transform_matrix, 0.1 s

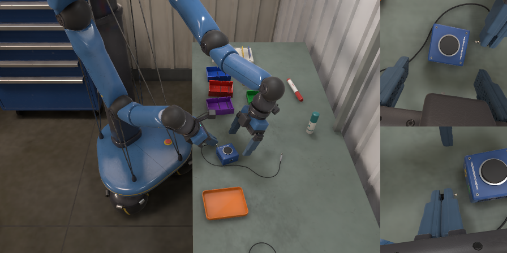R 595 -69 28, 25 58 -77, 92 -39 0, 5. L 686 -33 72, -15 -34 -93, -92 39 0, 94. Camera 1110 -694 967, -48 48 -73, 71 71 0
right matrix: 0.303 0.919 0.251 0.595 0.710 -0.394 0.584 -0.069 0.635 0.001 -0.772 0.028; gripper: 0.005
left matrix: -0.364 -0.919 -0.150 0.686 -0.853 0.394 -0.344 -0.033 0.375 0.003 -0.927 0.072; gripper: 0.094

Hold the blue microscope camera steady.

right matrix: 0.300 0.919 0.256 0.597 0.706 -0.394 0.588 -0.067 0.641 0.004 -0.767 0.028; gripper: 0.000
